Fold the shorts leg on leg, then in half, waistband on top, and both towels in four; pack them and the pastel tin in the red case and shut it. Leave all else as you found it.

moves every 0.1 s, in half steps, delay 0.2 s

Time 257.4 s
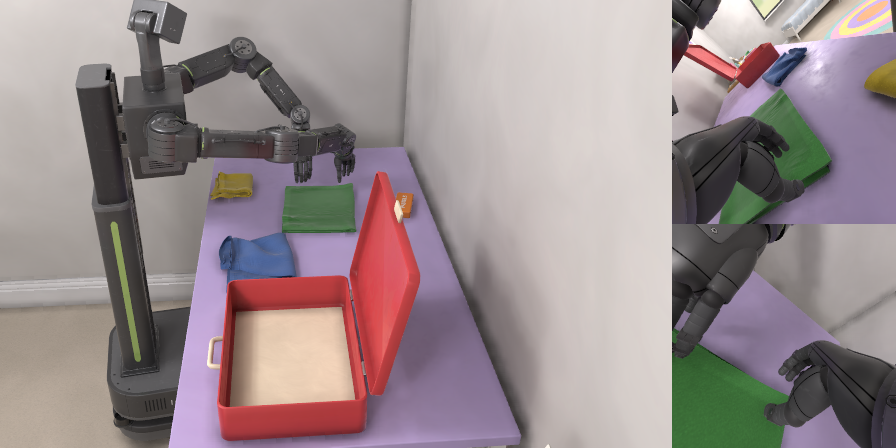C531 R509763771499600496513504599039t512514604i518565605m504566605r489565602l477567592e466700692 L474764772500600496494504600040t513487604i518434605m503434605r490434602l477433592e425677828

R496514500 L497514499e501518502
R496514500500498500500 L496514500e503520501
R497514499500498500500 L496514500500502500500e503522501
R497514499 L497514499e499518503
R496512500500498500500 L497514499e501522502
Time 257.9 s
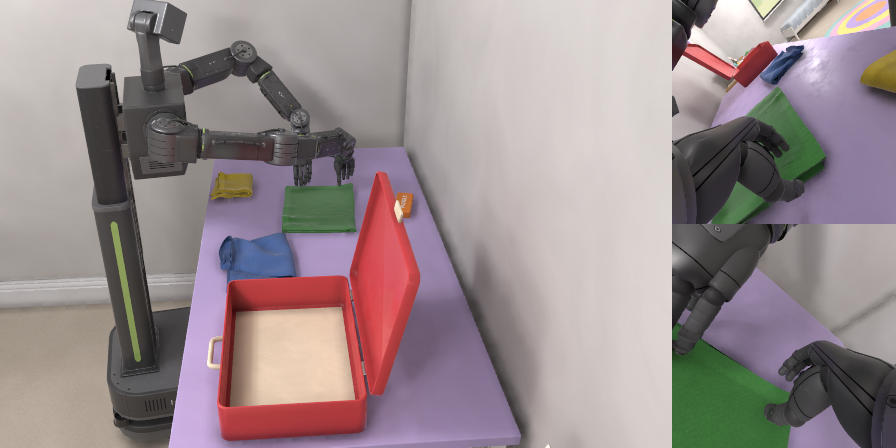C531 R509766772499600496511504599039t512514604i518565605m504566605r489565602l477567592e465702694 L474767772500600496495504600040t513487604i518434605m503434605r490434602l477433592e425680829

R496512500500498500500 L497514499
R495510498 L496512500
hold
R497502497
hold
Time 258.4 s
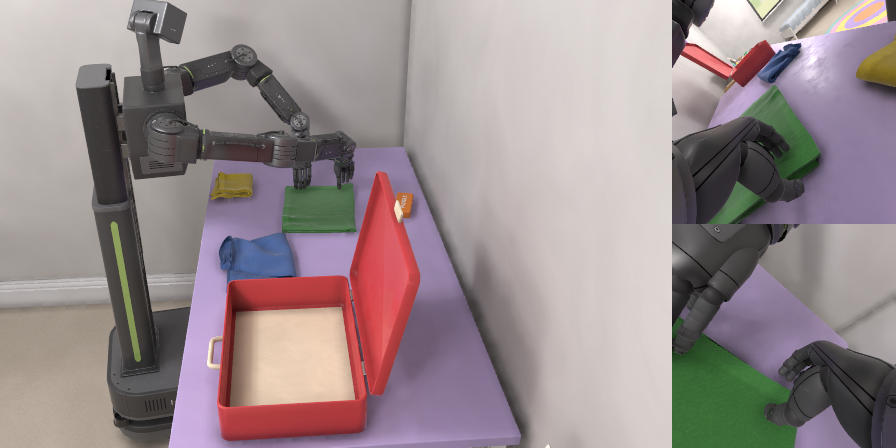C531 R509769772499600496510504599039t512514604i518565605m504566605r489565602l477567592e464704695 L473770772500600495495505600040t513487604i518434605m503434605r490434602l477433592e424683829

hold
hold
R497500499 L499500498495500498500
R497502497 L499502498488500498500
R497504497 L497504499488500498500
R499506496 L497506499
